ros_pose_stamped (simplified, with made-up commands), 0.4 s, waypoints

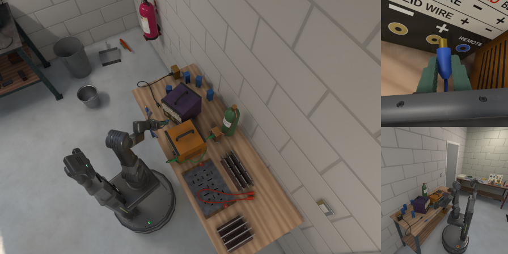R 450 130 98, 81 -17 -56, 17 -85 50, 18. Base. Camera 32 -669 1793, 28 35 -90, 75 -66 -2
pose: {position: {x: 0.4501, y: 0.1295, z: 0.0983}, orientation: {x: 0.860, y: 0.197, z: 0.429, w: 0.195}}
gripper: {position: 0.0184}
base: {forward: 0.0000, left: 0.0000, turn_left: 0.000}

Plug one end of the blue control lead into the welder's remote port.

pose: {position: {x: 0.4578, y: 0.1123, z: 0.0858}, orientation: {x: 0.861, y: 0.189, z: 0.401, w: 0.249}}
gripper: {position: 0.0000}
base: {forward: 0.0002, left: 0.0000, turn_left: 0.000}
